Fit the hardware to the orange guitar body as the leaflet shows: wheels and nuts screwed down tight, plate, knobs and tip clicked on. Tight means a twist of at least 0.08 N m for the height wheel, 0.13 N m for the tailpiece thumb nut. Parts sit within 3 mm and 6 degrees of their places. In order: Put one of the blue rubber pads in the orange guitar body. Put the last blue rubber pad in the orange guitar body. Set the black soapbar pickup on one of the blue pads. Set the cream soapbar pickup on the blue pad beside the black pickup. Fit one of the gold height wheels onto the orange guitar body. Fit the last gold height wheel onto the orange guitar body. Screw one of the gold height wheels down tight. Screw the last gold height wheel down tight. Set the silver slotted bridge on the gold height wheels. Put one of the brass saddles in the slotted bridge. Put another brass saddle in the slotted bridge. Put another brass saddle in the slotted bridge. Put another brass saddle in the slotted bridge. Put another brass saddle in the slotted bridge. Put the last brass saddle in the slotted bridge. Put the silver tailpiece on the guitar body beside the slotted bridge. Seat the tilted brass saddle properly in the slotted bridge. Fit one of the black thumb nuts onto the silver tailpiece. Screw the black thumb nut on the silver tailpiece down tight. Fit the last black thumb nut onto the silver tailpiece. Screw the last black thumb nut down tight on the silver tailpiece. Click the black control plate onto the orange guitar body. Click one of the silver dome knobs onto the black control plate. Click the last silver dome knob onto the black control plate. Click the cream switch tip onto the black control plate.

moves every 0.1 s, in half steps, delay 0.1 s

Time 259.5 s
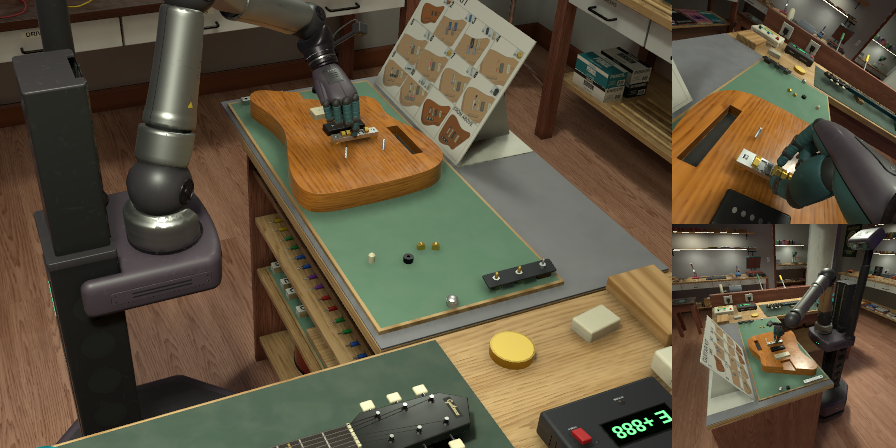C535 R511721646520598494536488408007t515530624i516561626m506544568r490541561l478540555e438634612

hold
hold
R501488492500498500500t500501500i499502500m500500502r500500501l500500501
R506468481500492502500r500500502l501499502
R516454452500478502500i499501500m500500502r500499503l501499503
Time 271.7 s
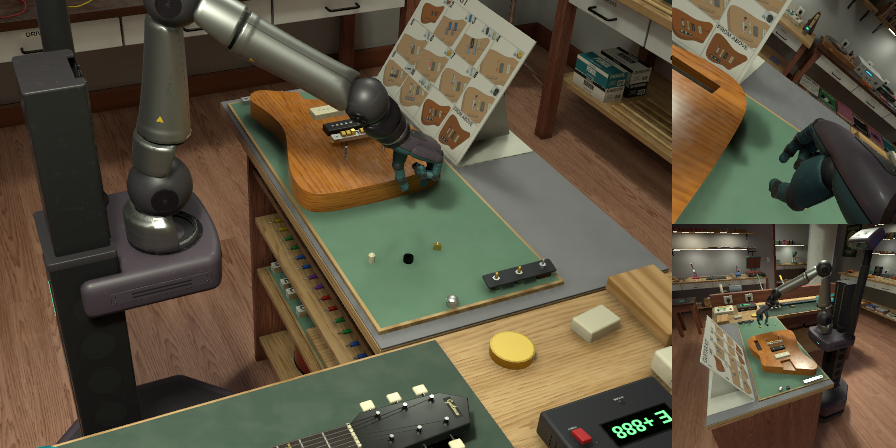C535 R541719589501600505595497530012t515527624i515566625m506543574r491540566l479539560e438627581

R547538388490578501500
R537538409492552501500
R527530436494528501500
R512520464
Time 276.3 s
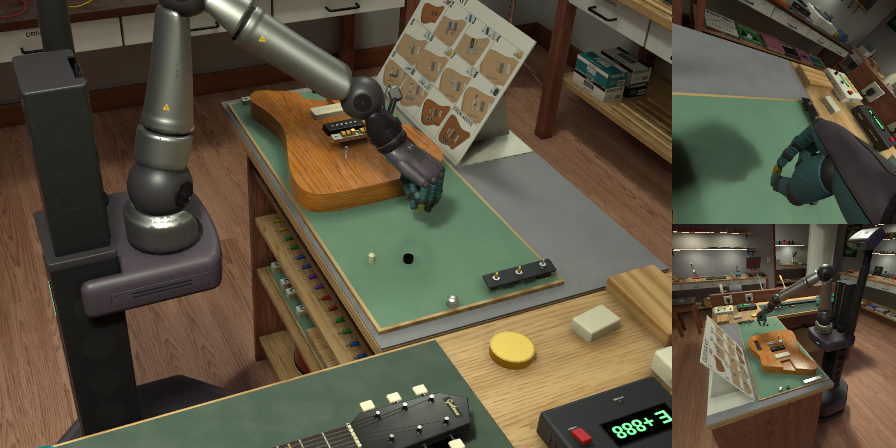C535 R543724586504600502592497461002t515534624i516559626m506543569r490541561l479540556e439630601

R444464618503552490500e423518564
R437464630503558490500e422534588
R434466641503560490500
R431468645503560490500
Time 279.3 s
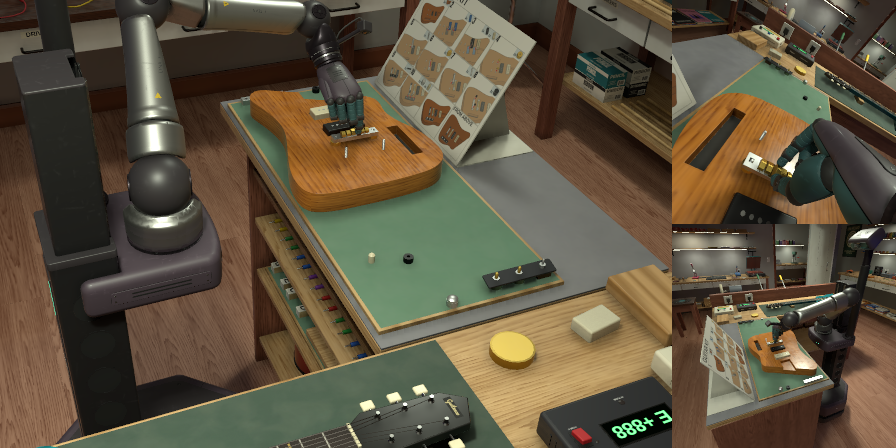C535 R513720647519598494535488407002t515534624i516559626m506543569r490541561l479540556e411655640

R500502498
hold
hold
hold
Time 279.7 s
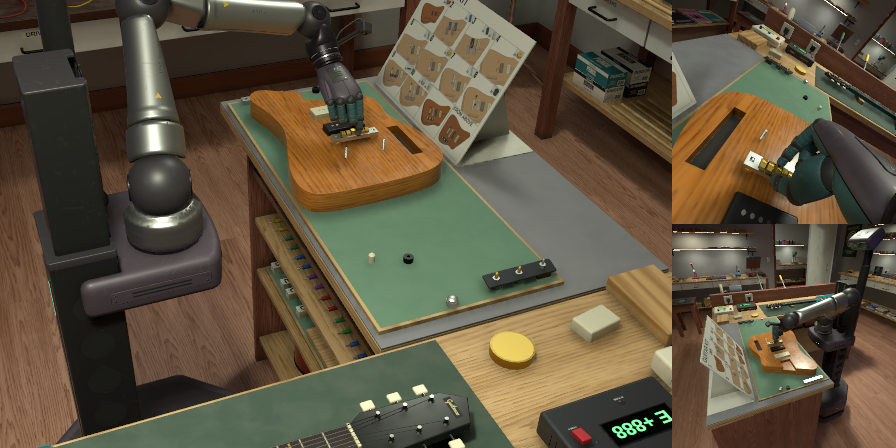C535 R513721647519598494535488407002t515534624i516559626m506543569r490541561l479540556e411655641

Rt501504499i501496499m500500499
Rt500501500i500499500m500500499
Rt500499500i500501500m500500501
Rt500496500i499503500m500500501
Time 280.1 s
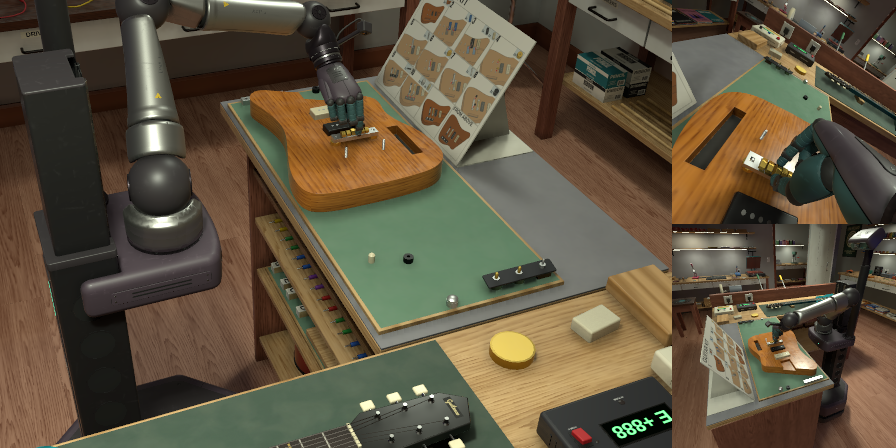C535 R513721647519598494535488407003t516533625i516560626m506544568r490541561l479540556e411655641

Rt500495500i499506500
Rt500492499i499508499m500500502r500500502l500500502
Rt500496500l500499503
Ri500503500m500500502
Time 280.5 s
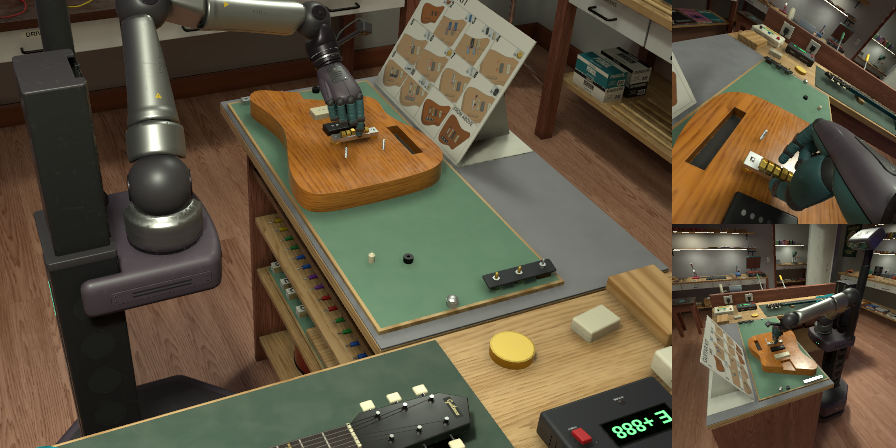C535 R513721647519598494535488407013t515527624i515566625m506544571r490541562l478540557e411655641

R498494498500498500500m500500502r500500502
R491474507500488502500m500500502l500500501
R481454522502470502500i500499500m500500502r500500502
R465446546502442504500
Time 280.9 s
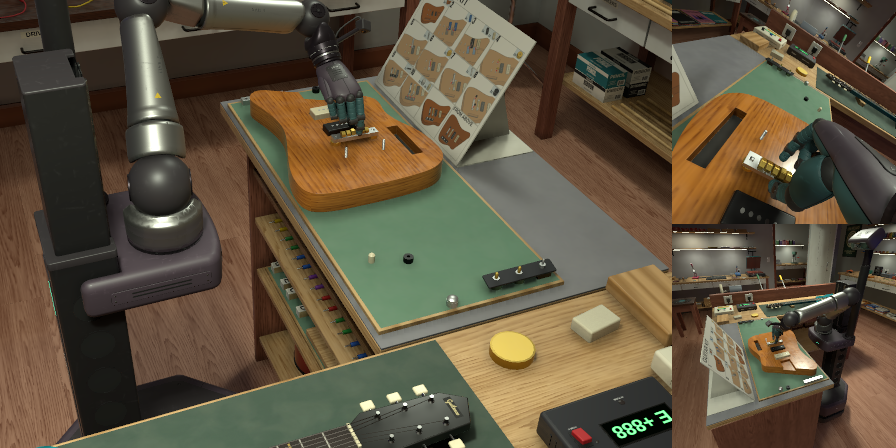C535 R513719648519598495539488409015t515526625i515568626m506543573r490541564l478539559e411654640

R451454564501416506500r500500501
R445470577499398506500
R443482579499390506500
R447492577499388506500
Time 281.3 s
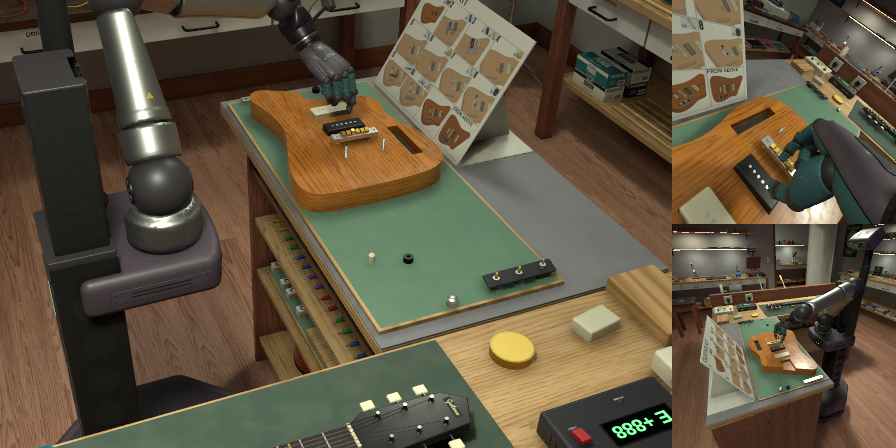C535 R505711659516599504577490437014t515526625i515568626m506543574r490541565l478539559e403644626

R448498573497386506500e539428370
R452502570497386504500e564436378
R452504570497386504500e576448392
R452508570497386504500
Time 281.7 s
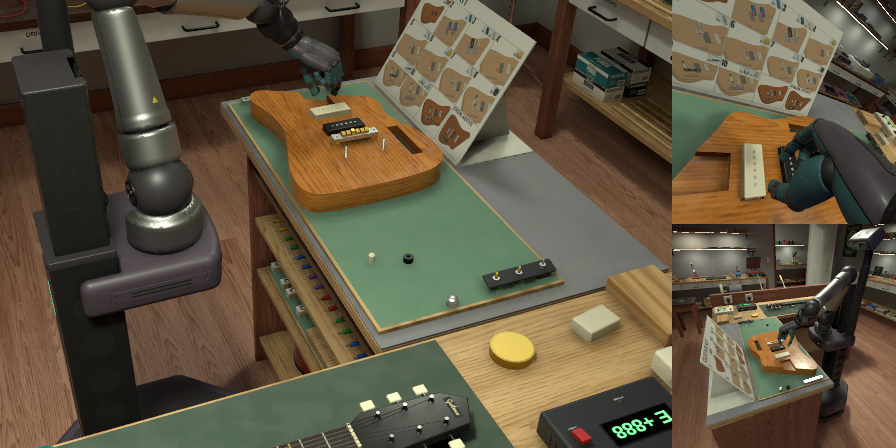C535 R496711672507599509600493499014t515526625i515568626m506543574r490541565l478539559e407633605

R454508568494388503500
R459508563496396500500
R462508557496404500500
R464508555498410500500
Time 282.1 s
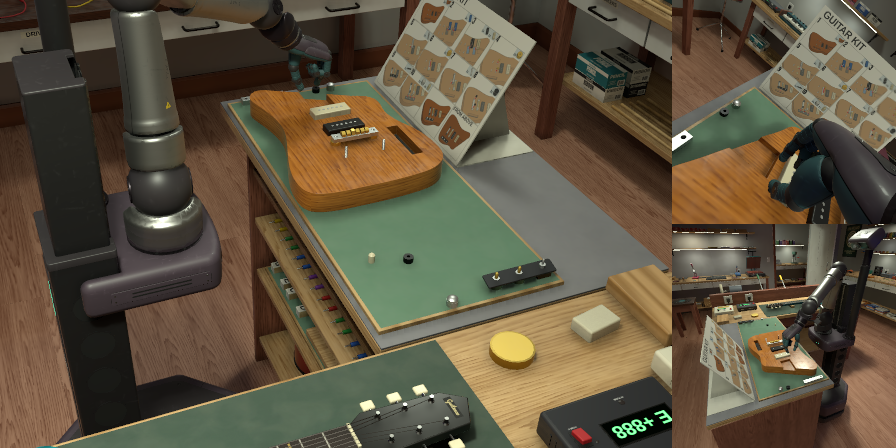C535 R487713683500600507580496559014t515526625i515568626m506543574r490541565l478539559e419628595

R464510555498412498500
R464512557498412498500
R459518563496406498500
R452522570496398498500
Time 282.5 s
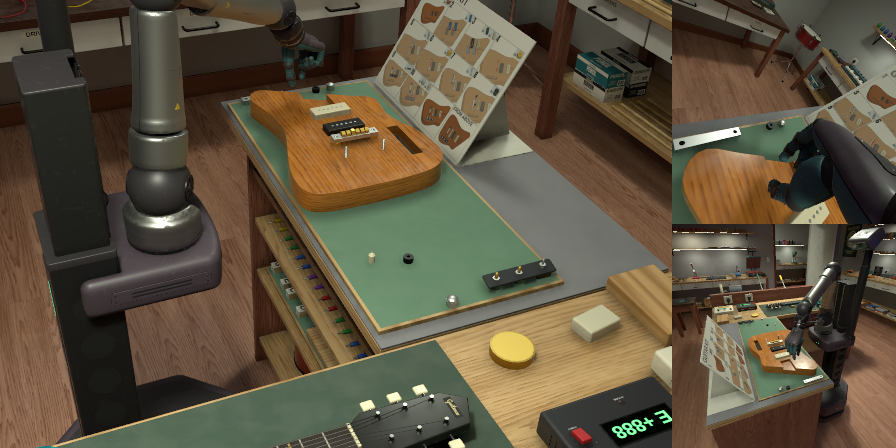C535 R481715693499600504540497592014t515526625i515568626m506543574r490541565l478539559e428628596

R445532579498392498500e570534578
R443538583498392498500
R448548575500414500500
R459552559500440500500
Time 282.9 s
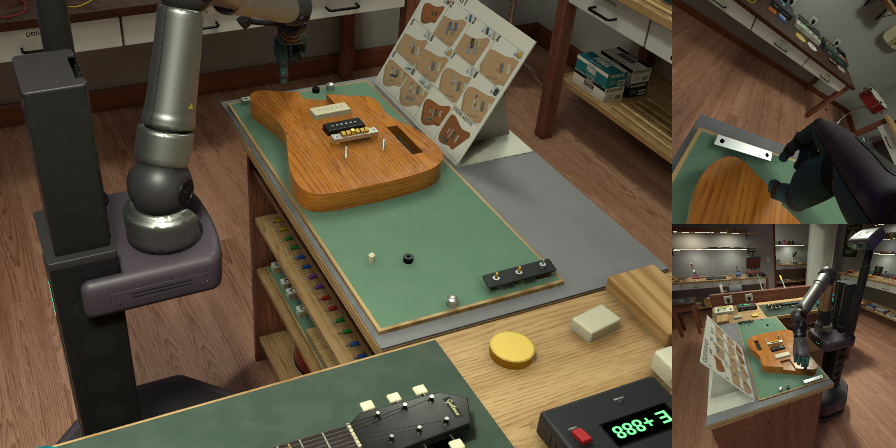C535 R472720706500600500480500598014t515526625i515568626m506543574r490541565l478539559e438633608

R474540535500468502500
R488522516
hold
hold
